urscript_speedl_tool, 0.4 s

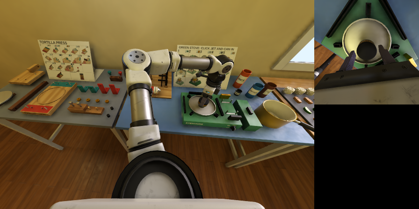R 280 458 421, 0 100 0, 58 -1 82, 68. Base. Head 0 50. Camera 566, 0 77 64, 100 0 0

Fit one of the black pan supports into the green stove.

speedl(in_tool([0.055, 0.013, -0.054, 0.00, 0.00, -0.11]), a=5)
rq_move(97)
set_base([0.000, 0.000, 0.000])
set_head([0.00, 0.00])
